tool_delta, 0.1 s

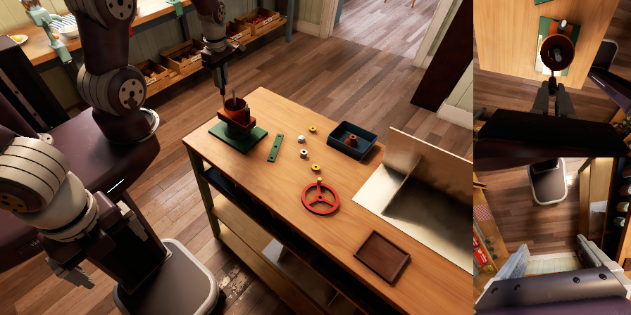R -241 428 171, 0 100 0, 66 0 75, 94. L -88 487 778, 0 100 1, -68 1 -73, 17. Base. Camera 693, -5 75 66, 100 7 0

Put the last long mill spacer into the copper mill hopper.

R500500500 L500500502500500500483 B500500500
